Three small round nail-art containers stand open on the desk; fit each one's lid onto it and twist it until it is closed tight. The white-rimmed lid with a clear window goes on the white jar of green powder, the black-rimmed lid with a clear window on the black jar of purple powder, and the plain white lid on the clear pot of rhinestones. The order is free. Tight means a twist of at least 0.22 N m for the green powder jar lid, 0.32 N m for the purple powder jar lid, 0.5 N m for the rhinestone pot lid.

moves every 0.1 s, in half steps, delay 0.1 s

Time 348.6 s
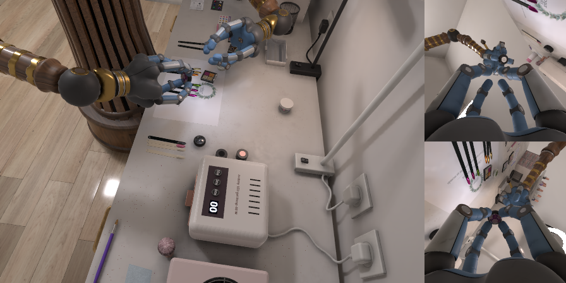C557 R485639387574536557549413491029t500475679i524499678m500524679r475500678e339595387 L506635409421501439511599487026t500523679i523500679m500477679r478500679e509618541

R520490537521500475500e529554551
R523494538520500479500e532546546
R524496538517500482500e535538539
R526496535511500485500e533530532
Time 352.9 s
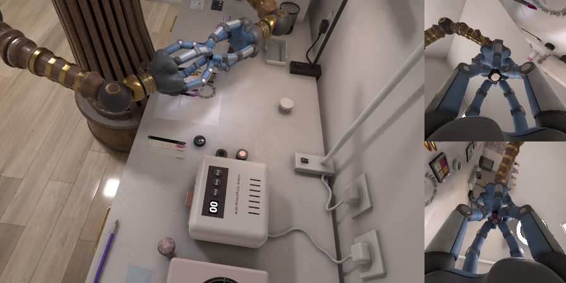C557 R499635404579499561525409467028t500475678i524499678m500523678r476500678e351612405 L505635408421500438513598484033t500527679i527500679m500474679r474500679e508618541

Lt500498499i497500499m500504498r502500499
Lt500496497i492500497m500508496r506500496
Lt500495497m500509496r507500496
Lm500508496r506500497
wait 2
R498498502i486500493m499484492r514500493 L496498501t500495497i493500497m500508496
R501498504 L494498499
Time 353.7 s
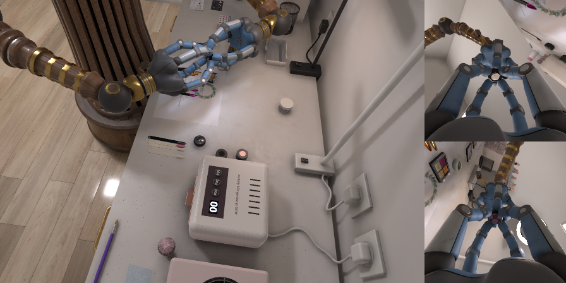C557 R499635404579500561525409467028t500475678i524499678m500523678r476500678e351612405 L505635408421500438513598484029t500525679i525500679m500477679r477500678e508618541

R503498505 L493500497m500507497
R504498507 L493500497
R504498507
R504498507500498500500
hold
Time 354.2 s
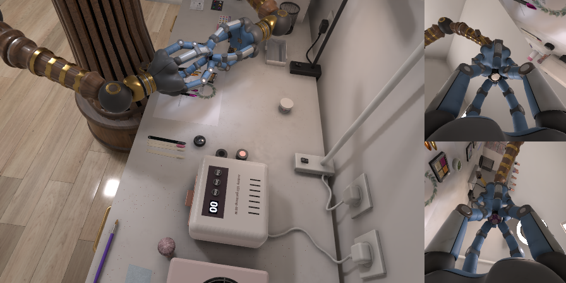C557 R499635404579500561525409467028t500475679i524499678m499523678r476499678e351612405 L505635408421500438513598484028t500525678i525500679m500477679r477500678e508618541

hold
R504498509t500514493i481500489m500479488r520500489 L489498496
R504498511t500515492i479500488m500477487r521500488 L487498495e507498496
R507498513r522500488 L487498495
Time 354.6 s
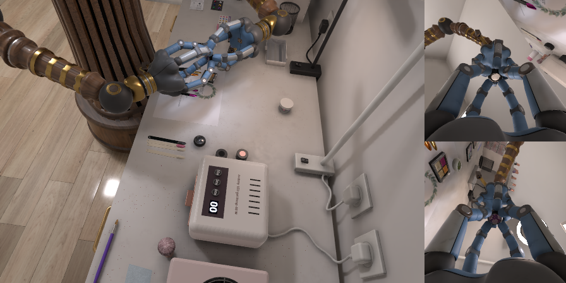C557 R500635404579500561525409467028t500475679i524499678m499523678r476499678e352612405 L505635408421500438513598484028t500525678i525500679m500477679r477500678e508618541

R509498514 L484498493
R509498514m500478488 Lr505501498
hold
L482498494
hold
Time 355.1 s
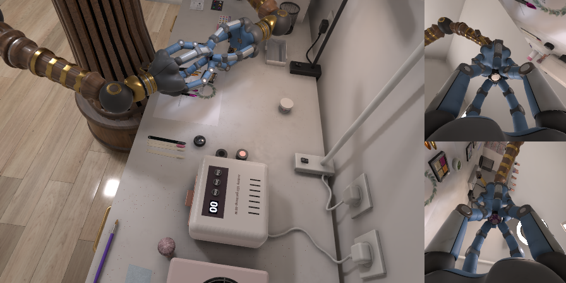C557 R500635404579500561525409467028t500475679i523499677m499522677r476499678e352613405 L505635408422500438513598484029t500525678i525501678m500477678r477500678e509618541

hold
R510498516 L482500492
R512498518
Rt500516491i479501488r522501488 L480498492t500495498m500507497r507500497
hold
R510498518 L477498491
hold
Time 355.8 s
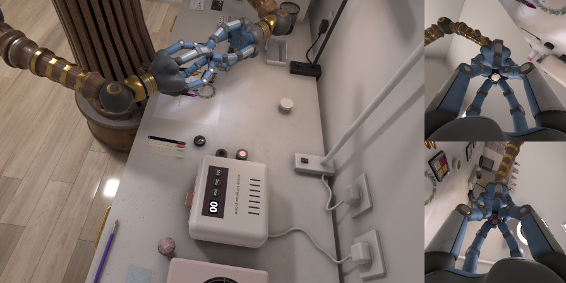C557 R500635404579500561525409467028t500475678i523499677m499522677r476499678e352613405 L505635408422500438513598484029t500525678i525501678m500477678r477500678e508618541

hold
hold
L477500491
L476500491
hold
R512498520
hold
Lt500494498i492499497m500508497
Lt500493497i491499496m500509496r509500496
Li490499495m500511495r510500496
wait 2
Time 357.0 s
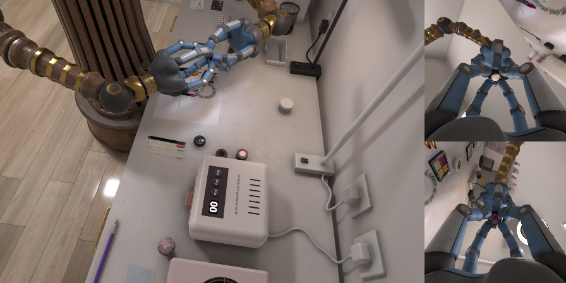C557 R500635404579500561525409467028t500475678i523499677m499522677r476499678e352613405 L505635407422500438513598484028t500525678i525501678m500477678r477500678e508618541

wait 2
R512498520502498502500 L477498491498502498500
R512498520505498503500 L477498491495502497500
R511498520507498505500 L476500491495502495500
R511498520508498507500 L476500491493502495500
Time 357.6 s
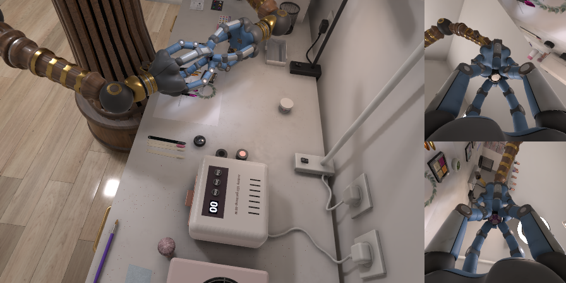C557 R500635403579500561527410465028t500475678i524499677m500522677r476500677e352612404 L505635407422500437515597482028t500525678i525500678m500477678r477501678e508619541

R511498520508498507500 L477500491490502494500
R512498520508498507500 L477500491490502494500
R512498520510498506500 L477498491492502493500
R511498520510498506500 L477498491492502493500
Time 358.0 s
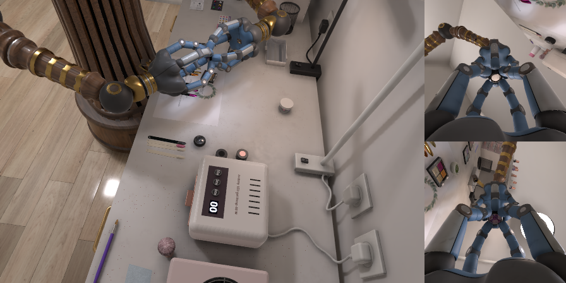C557 R500635403579500561531414460028t500475678i524497677m502522677r477501677e352612404 L505635407422500438519595476029t500525678i524499677m498477678r477502678e507619540

L477500491495502495500
Lt500492496i490502496m502512495r511498495
Lt500491496i488502495m503513494r512497494
hold
Lt500490496i487502495m503514494r513497495
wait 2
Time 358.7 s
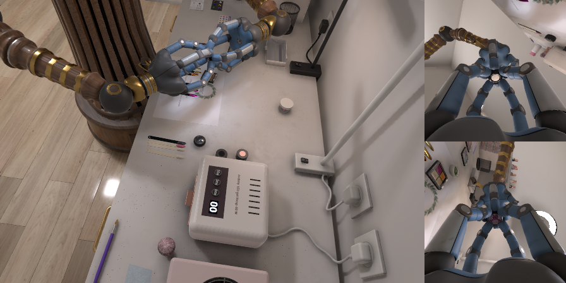C557 R500635403579500561533416457028t500475678i524497677m502522677r477501677e352612404 L505635407422500438521594474028t500525679i524498678m497477678r477503678e507619540

Lr513497494
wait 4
R512498520502500502500 L477500491498502498500
R512498520503500503500 L477500491495502497500
R512498520505498503500
L477498491497502497500
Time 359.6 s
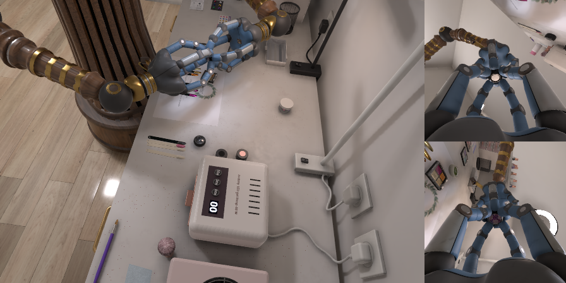C557 R500635403580500561533417456028t500475678i524497677m503522677r477502677e351612404 L505635407422500438522593472028t500525679i524497678m497477678r477503678e507619540

R513498522505498503500 L477500491495502495500
Re510494492
R511498520503498503500 L477500491497500497500
R511498520505498503500 L477500491497500497500
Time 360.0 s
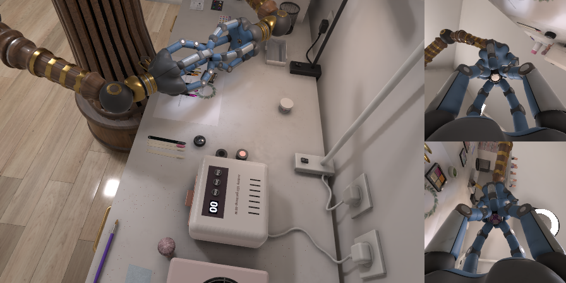C557 R500635403580500561535418454028t500475678i524496677m503522677r477502677e352611403 L505635407422500438524592470028t500525679i524496678m496478678r478503678e507619540

R511498522505498503500 L478500492495502497500
R511498522505498503500 L478498492495502497500
R512498520505498503500 L477498491495502497500
R512498520505498503500 L479500490495502497500
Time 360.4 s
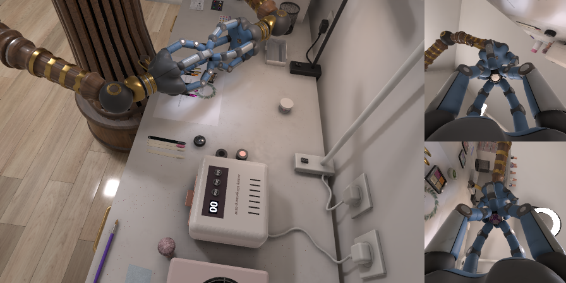C557 R500635403579499561536420452027t500475678i525496677m504522677r478502677e351611403 L505635407422500438526591468028t500525679i524496678m496478678r478503678e506619540

R511498522505498503500 L479500490495502497500
R511498522505498503500 L478500492497502495500
R511496522503498503500 L478498492497502495500e505496495
R511496522503498503500 L479498490495502497500e505496493
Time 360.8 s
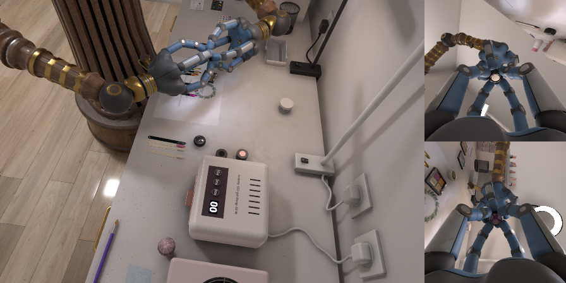C557 R500635403579499561538422450027t500475678i525496677m504522677r478503677e351611403 L505635407422500438528590466028t500525679i524496678m495478678r477504678e506619540

L479500490e502498491
hold
R511498522502498502500
hold
hold
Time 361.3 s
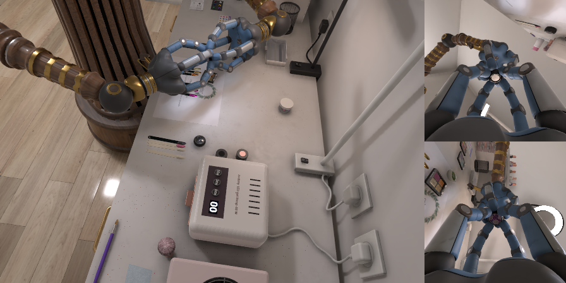C557 R500635403580500561538423449027t500475678i525495677m504522677r478503676e351611402 L505635407422500438528589465028t500525679i524495678m495478678r478504678e507619540

R513498522503498503500 L479500490497500497500
R512498520505498503500
R511498522505498503500 L479500490495502495500
R511498522505498505500 L479500490495502495500
R511498522505498505500 L479500490495502495500
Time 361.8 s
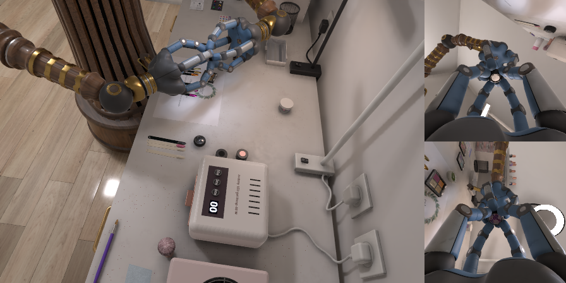C557 R500635403580500560539424448027t500475678i525495677m505522677r478504676e351611402 L505635407422500438529588463028t500525679i523495678m494478678r477504678e507619540

R511498522505496503500 L477500491495502495500
R511498522505496503500 L479498490495500495500
R511498522505498505500
R511496522505498503500 L480500492497502497500
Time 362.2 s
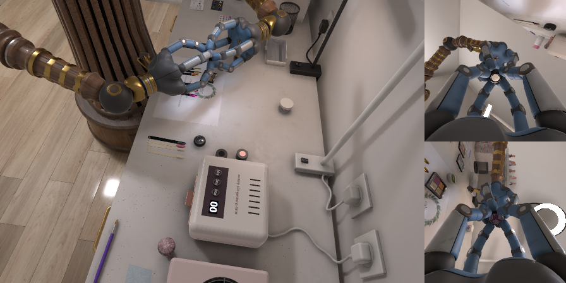C557 R500635403579500561541426446027t500475678i525494677m506522677r479505676e351610402 L505635407422500438531587461028t500525679i523495677m494478678r477504678e507619540

hold
L479500490
hold
hold
L479500490505502505500
